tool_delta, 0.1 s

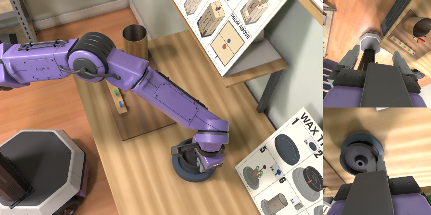R 128 945 415, 0 100 0, 37 0 -93, 7. L -285 701 980, 0 100 0, 71 0 -71, 94. Base. Camera 1010, 0 84 55, 100 0 0

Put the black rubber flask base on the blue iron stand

R498500505500500500493 L500500500 B500500500
